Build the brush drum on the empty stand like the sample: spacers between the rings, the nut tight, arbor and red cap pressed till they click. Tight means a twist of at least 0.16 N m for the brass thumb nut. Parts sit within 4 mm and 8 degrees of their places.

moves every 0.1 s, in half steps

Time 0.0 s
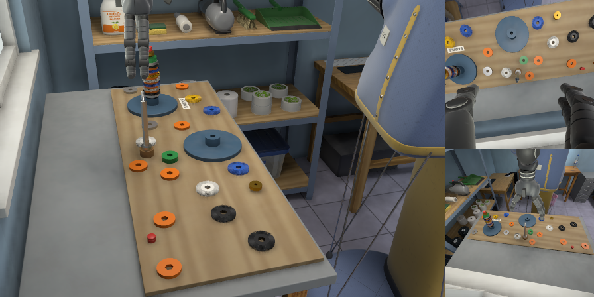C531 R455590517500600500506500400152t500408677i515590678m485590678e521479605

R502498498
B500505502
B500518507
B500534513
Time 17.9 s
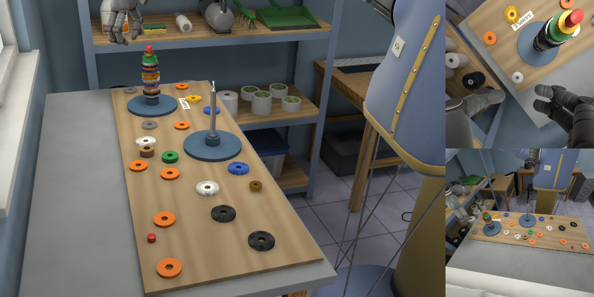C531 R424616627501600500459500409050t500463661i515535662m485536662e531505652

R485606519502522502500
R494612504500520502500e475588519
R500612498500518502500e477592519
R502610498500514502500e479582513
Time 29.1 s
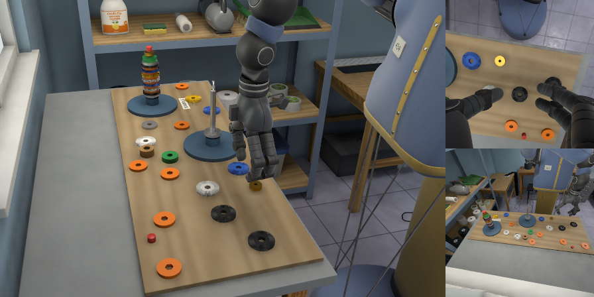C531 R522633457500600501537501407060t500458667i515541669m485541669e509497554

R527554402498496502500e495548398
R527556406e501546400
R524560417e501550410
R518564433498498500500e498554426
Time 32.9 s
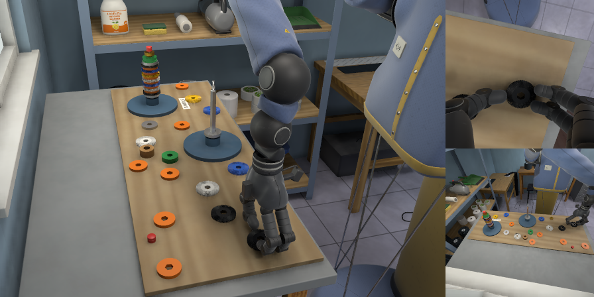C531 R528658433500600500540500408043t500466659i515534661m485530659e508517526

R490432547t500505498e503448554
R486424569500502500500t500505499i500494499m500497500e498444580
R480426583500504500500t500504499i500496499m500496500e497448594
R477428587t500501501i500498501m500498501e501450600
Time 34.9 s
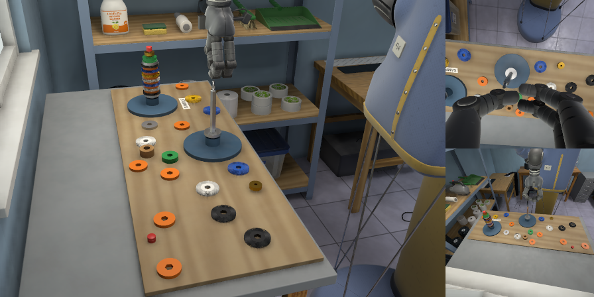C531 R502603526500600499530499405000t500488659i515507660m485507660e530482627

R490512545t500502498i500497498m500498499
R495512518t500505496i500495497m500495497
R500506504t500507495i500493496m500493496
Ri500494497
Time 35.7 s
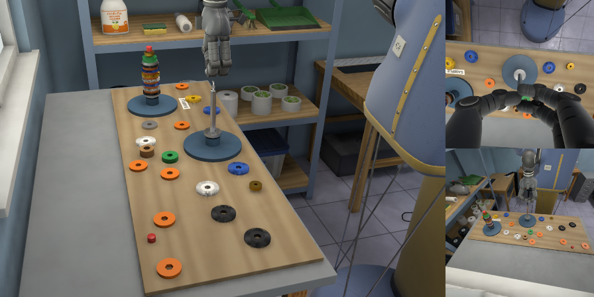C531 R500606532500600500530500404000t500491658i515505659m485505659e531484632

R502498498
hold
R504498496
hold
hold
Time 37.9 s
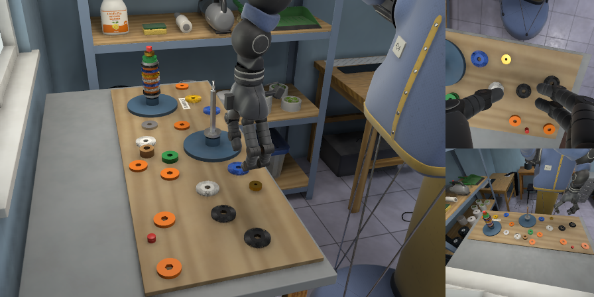C531 R519629461500600501538501408059t500459667i515540669m485540669e510493558

R523564405498496500500e487554401
R525564407498496502500e491556402
R523568413498496502500e493558406
R520572423e495560414
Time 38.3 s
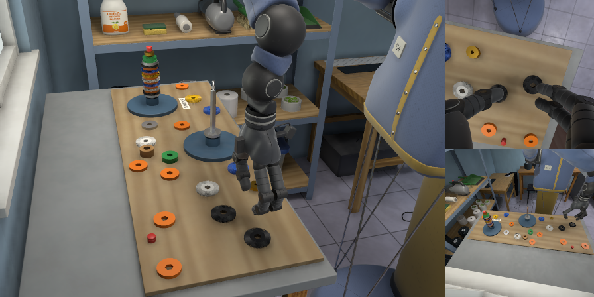C531 R524643441500600501541501409059t500459667i515540669m485540669e509504537

R513568449498498500500e495554440
R507560478
R502538496
R500520502
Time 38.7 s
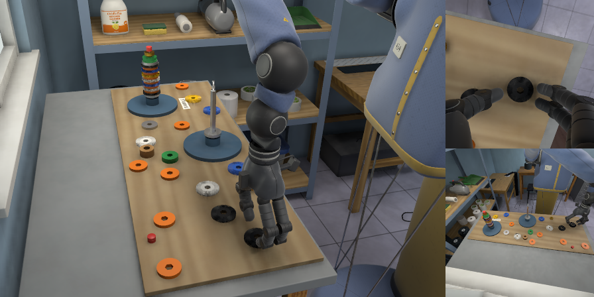C531 R526655434500600501542500409059t500459667i515540669m485540669e508513528

hold
R502500500
hold
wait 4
R502498502
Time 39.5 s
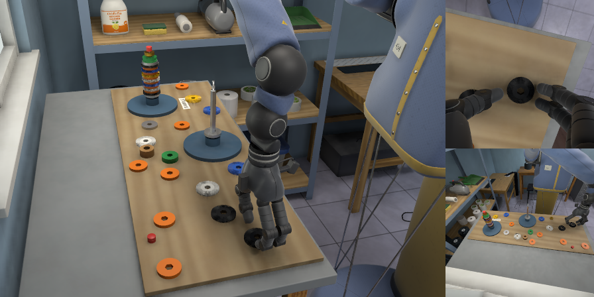C531 R526656435500600500542500409059t500459667i515540669m485540669e508514528

hold
hold
hold
R504510498t500504495i500495492m500495492
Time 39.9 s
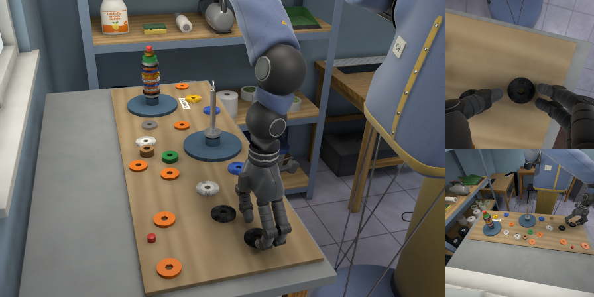C531 R526656435500600500542500409059t500459667i515540669m485540669e508514528

R504520498t500505493
R504522498i500495493m500495493
R502514498t500501496i500496497m500496497
R502506500t500500498i500495499m500495499
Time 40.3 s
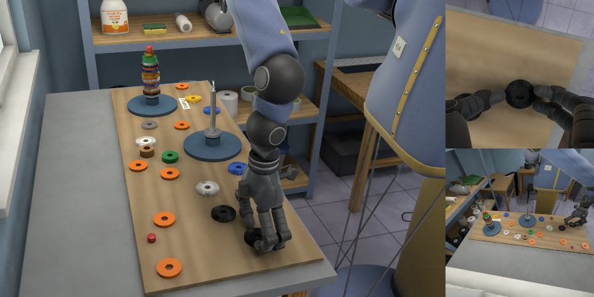C531 R526660435500600500542500409047t500463659i515533660m485534660e507517527

Rt500501499i500495500m500495500
Rt500500504i500499500m500499500
Rt500502504i500499499m500499499
R502498500
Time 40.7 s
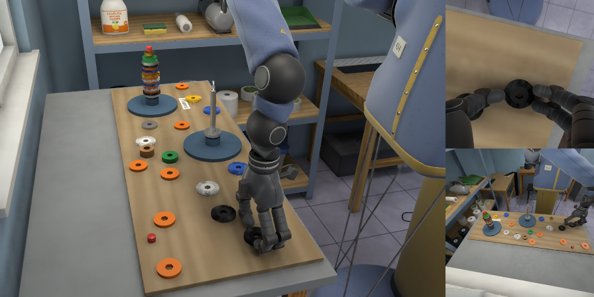C531 R526660435500600500542500409047t500463662i515532660m485532660e507517527

R502488498
R502474502
R497452520t500504497i500497499m500497499e504466530
R490434545500502500500i500497500m500497500e503450554
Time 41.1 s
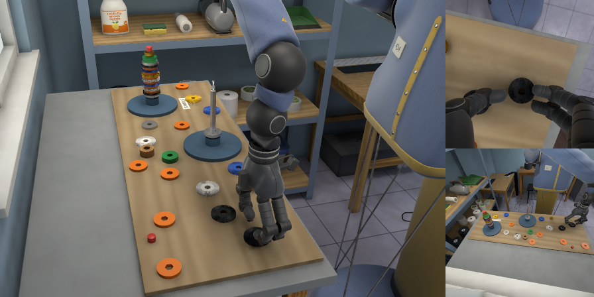C531 R526653437500600500541500409042t500466661i515530659m485530659e508513529

R486426567t500502497
R482426581500504500500t500506498i500496501m500496501
R481426587t500506499i500496501m500496501
R486442567i500495500m500495500e506460574
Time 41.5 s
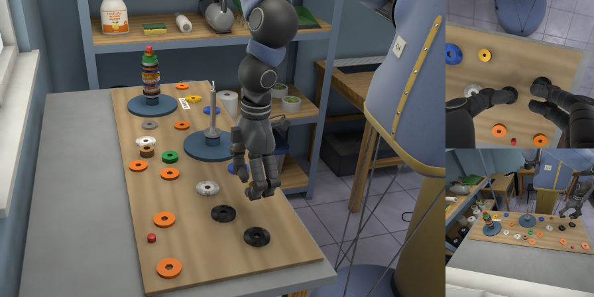C531 R521638454499600499539499408032t500472659i515526660m485526660e508502548

R494472530502502500500t500503500i500495500m500495500
R500494502t500503500i500495500m500495500
Rt500503500i500495500m500495500
Rt500504500i500495500m500495500
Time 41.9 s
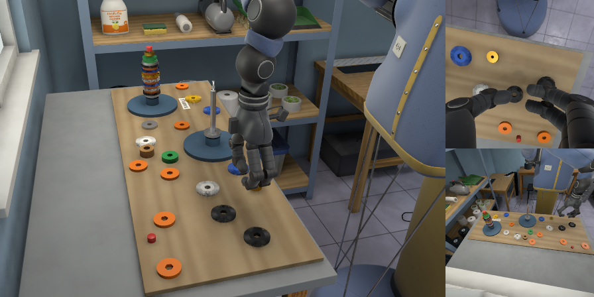C531 R521637455500600500539500408023t500475659i515520660m485520660e508499552

Rt500504500i500495500m500495500
Rt500504500i500495500m500495500
Rt500504500i500495500m500495500
Rt500504499i500495500m500495500
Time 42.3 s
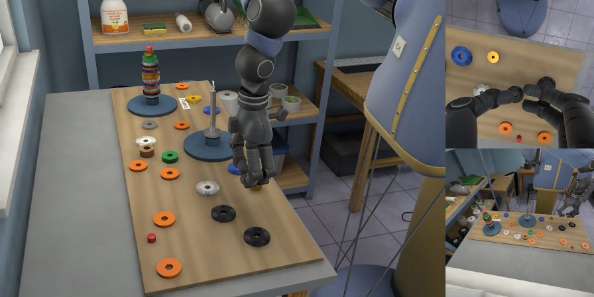C531 R521637456500600500539500408012t500480659i515514660m485514660e508499552

Rt500505499i500495500m500495500
Rt500505500i500495500m500495500
Rt500504500i500495500m500495500
Rt500504500i500496500m500496500
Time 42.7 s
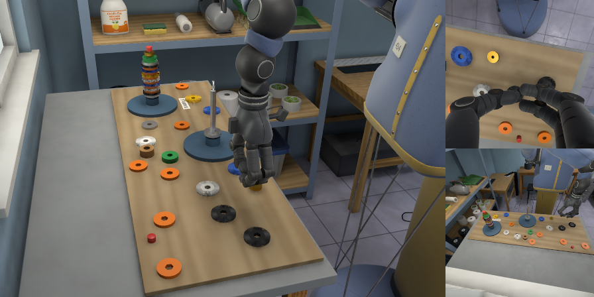C531 R521637456500600500539500408001t500485659i515508660m485509660e508499552

R504500494t500496500i500508500m500508500
R507510482t500487500i500518500m500518500
R510522463500498500500t500479501i500525500m500525500
R515536441500496500500t500479507i500525509m500525509
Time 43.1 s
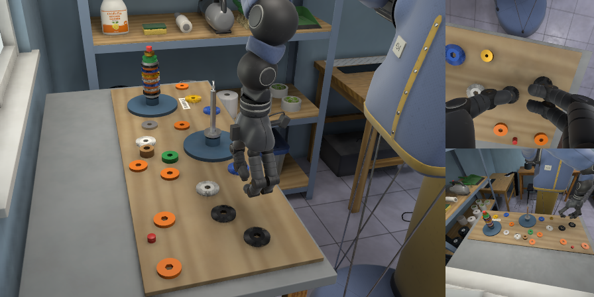C531 R522640451500600500539500408034t500470660i515527661m485527661e508501548

R520548425500496500500t500485508e498542420
R522554421500496500500e501544416
R520554431i500503502e502544426
R514548457t500499501
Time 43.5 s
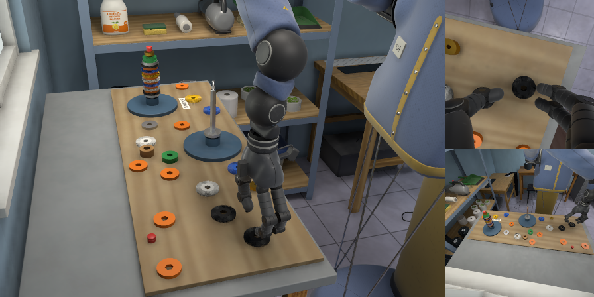C531 R526651436500600501542501409058t500459667i515540669m485540669e509509531

R507538482
R502524498
R500508500498498500500t500499500
R502500500
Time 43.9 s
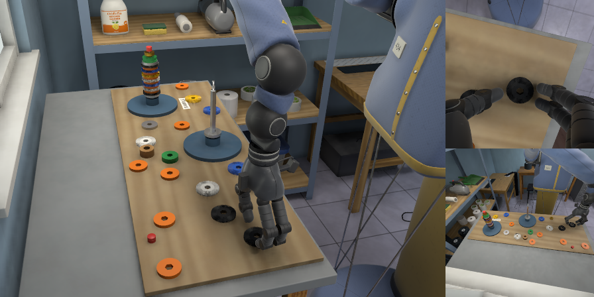C531 R526656435500600500542500409059t500458668i515540669m485540669e508514528

hold
hold
R502498500
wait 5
R502512500t500503497i500496493m500495493
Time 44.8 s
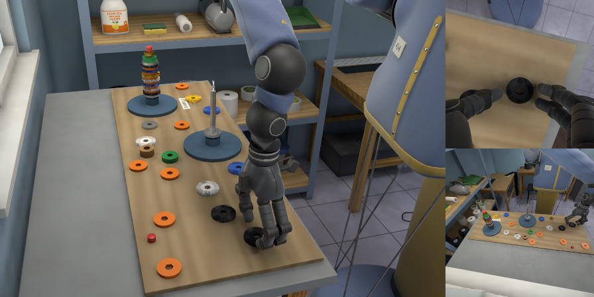C531 R526656435500600500542500409060t500458668i515540669m485540669e508514528

R502522500t500505492
R502524500i500496493m500496493
R502514498i500496496m500496496
Rt500501498i500495498m500496498
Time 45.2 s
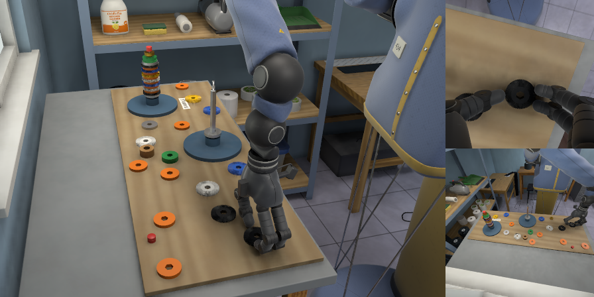C531 R526660435500600500542500409049t500463660i515534661m485534661e507517528

Rt500501499m500501500
R502498500t500499504i500495500
Rt500501503i500498499m500498499
Rt500503502i500497499m500496499
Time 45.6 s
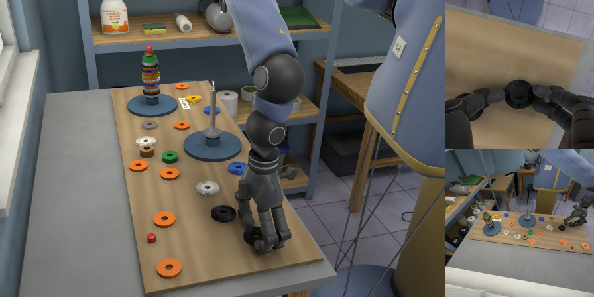C531 R526660435500600500542500409048t500462662i515532661m485533660e507517527

Rt500504499m500495499
Rt500505497
R502492500i500496498m500495499
R502482500t500505498
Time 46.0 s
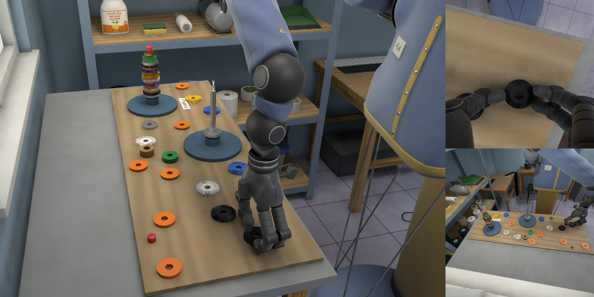C531 R526659435500600500542500409046t500463661i515532660m485532660e507517528

R500464508t500505498i500495498m500495498e505474514
R497448520500502502500
R490434547t500507497i500495498m500494498
R484430571500504500500
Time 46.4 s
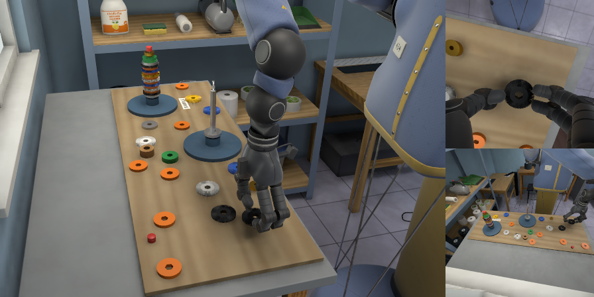C531 R525649442499600500541500409046t500463661i515531660m485532660e508509534

R479426585e501444598
R479424589500504498500t500508497i500493498m500493498
R481424587502504500500
R483424589502504500500t500510496m500492498
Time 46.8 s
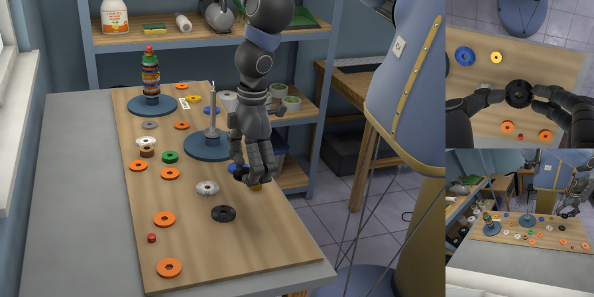C531 R520633460499600499539499408046t500463661i515531660m485532660e508498555

R481424587502504500500e519450601
R481424587502504498500e525452599
R481424587502504498500e529456599
R481428589502504500500e531462600
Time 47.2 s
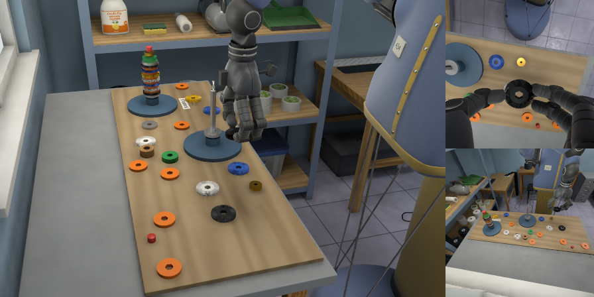C531 R515618479500600499536499407046t500463661i515531660m485532661e513488578

R479434591502504500500e533466600
R475440595502504500500e536472602
R475450601502504500500e538480604
R476460603502506500500e538488602
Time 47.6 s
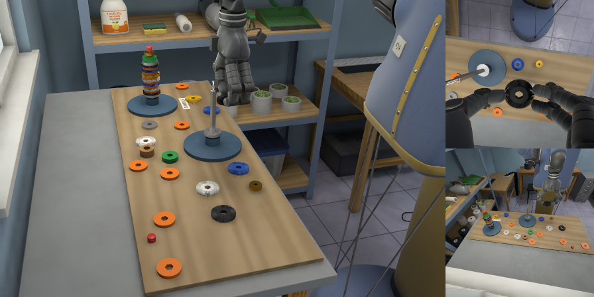C531 R509607500499600499533499406046t500463661i515531660m485532661e520481600

R476470607e538496602
R476480607502504500500e537504600
R474490608502504500500e535510596
R477496599502504500500e533514586
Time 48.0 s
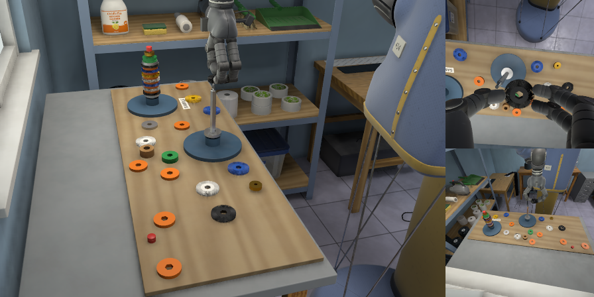C531 R503603522500600499530499405046t500463661i515531660m485532661e528481622

R482504577t500511495i500492498m500491497
R489512551
R495510524502502502500
R500506506
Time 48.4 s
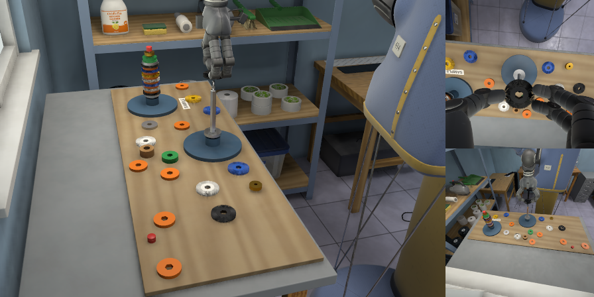C531 R500605532500600499529499404046t500463661i515532661m485532661e531484633

hold
R502498498502500500500
hold
hold
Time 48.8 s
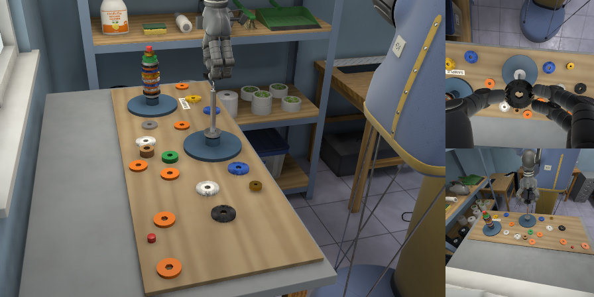C531 R500606532500600500529500404046t500463661i515532661m485532661e531484632

R502518496t500510496i500493498m500492497
R504538494500498500500t500508496i500494498m500493497
R502546496t500507497i500495498m500494498e480524495
R502538498t500506497m500495498
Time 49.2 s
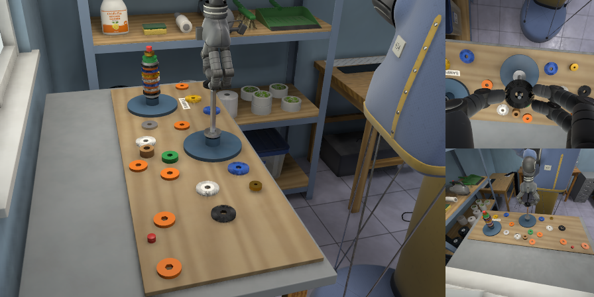C531 R500613532500600500530500405046t500463660i515532661m485532661e528487631

R504530498i500496499
R504528498t500505498
R504538498497500510500i500497499m500496499
R504554500495500520500
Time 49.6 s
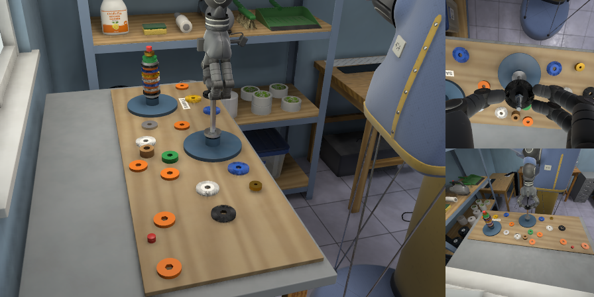C531 R500621532496600499530500405046t500463660i515531661m485532661e525492631

R506560500492500530500t500504498e491534523
R506562500490500535500e491538523
R506568498490500533500e481550517
R506574498491500525500t500504499e472558509
